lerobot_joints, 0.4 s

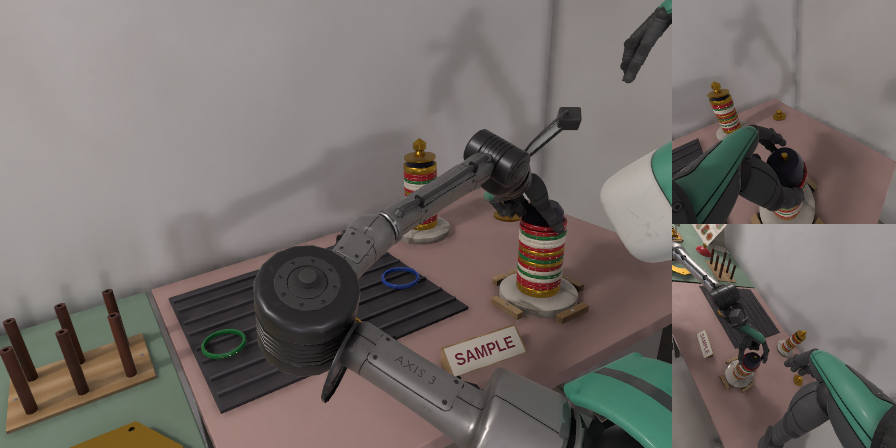R joints 158 51 -63 92 -68 112 -153, 420 -198 365, 0 -1 -100, 87 50 -1, 96, tips 15 -12 123, 21 106 124, 4 106 125, -13 107 122, -28 104 102. L joints 138 39 -88 113 94 -50 72, 518 -81 153, -15 -55 -82, -93 36 -7, 65, tips 19 -14 126, 23 -97 125, 2 -90 125, -10 -40 66, -21 -39 59. Torso joints 56. Base. Camera -43 504 507, 84 -35 -41, -41 -91 -9
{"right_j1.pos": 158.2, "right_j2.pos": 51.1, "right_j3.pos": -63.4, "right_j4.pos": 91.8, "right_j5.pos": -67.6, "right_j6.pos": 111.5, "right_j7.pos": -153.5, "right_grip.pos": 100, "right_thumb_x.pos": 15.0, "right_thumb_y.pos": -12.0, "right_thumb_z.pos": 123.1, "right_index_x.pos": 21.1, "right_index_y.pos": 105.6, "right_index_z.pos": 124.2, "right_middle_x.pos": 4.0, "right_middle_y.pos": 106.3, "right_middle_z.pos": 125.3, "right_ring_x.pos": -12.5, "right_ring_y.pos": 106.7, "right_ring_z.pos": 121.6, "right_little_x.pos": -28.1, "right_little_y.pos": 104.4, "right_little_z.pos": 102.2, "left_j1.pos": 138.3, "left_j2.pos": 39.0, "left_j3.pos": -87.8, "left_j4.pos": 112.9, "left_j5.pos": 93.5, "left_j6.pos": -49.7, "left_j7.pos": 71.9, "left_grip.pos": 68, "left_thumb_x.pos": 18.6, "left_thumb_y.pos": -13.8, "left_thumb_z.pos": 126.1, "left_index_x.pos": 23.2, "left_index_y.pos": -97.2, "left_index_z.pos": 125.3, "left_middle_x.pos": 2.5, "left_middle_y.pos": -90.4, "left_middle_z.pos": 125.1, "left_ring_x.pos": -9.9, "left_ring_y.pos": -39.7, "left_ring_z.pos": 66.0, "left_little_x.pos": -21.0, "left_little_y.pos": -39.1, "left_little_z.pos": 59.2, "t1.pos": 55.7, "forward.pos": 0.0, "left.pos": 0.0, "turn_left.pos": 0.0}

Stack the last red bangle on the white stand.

{"right_j1.pos": 158.2, "right_j2.pos": 51.1, "right_j3.pos": -63.5, "right_j4.pos": 91.9, "right_j5.pos": -67.6, "right_j6.pos": 111.5, "right_j7.pos": -153.5, "right_grip.pos": 100, "right_thumb_x.pos": 14.9, "right_thumb_y.pos": -12.0, "right_thumb_z.pos": 123.1, "right_index_x.pos": 21.1, "right_index_y.pos": 105.6, "right_index_z.pos": 124.2, "right_middle_x.pos": 3.9, "right_middle_y.pos": 106.3, "right_middle_z.pos": 125.3, "right_ring_x.pos": -12.6, "right_ring_y.pos": 106.7, "right_ring_z.pos": 121.6, "right_little_x.pos": -28.2, "right_little_y.pos": 104.3, "right_little_z.pos": 102.2, "left_j1.pos": 138.5, "left_j2.pos": 39.1, "left_j3.pos": -87.3, "left_j4.pos": 112.5, "left_j5.pos": 94.3, "left_j6.pos": -50.3, "left_j7.pos": 71.3, "left_grip.pos": 69, "left_thumb_x.pos": 18.7, "left_thumb_y.pos": -12.6, "left_thumb_z.pos": 126.1, "left_index_x.pos": 23.3, "left_index_y.pos": -98.0, "left_index_z.pos": 125.2, "left_middle_x.pos": 2.4, "left_middle_y.pos": -91.5, "left_middle_z.pos": 125.1, "left_ring_x.pos": -10.2, "left_ring_y.pos": -40.5, "left_ring_z.pos": 66.1, "left_little_x.pos": -20.7, "left_little_y.pos": -39.1, "left_little_z.pos": 59.1, "t1.pos": 55.7, "forward.pos": 0.0, "left.pos": 0.0, "turn_left.pos": 0.0}
